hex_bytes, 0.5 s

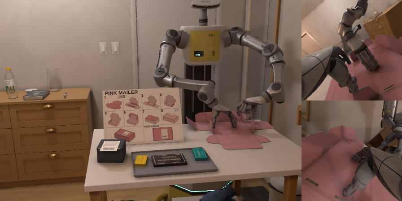R 417 616 1762, 2 100 -1, 100 -2 4, 103, tips 9 -7 133, 25 113 135, 6 112 135, -11 114 131. L 514 543 1691, -34 94 -1, 94 34 2, 30, tips 14 -19 122, 16 -83 123, 7 -47 80, -11 -44 72. Base. Camera 633, -1 25 97, 100 2 0

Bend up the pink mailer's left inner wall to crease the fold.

80180080080080080000380080080080080080080C802800800800800A2DBEB6FB6DB7FD827B70800800800800800800800800800800800800800800800
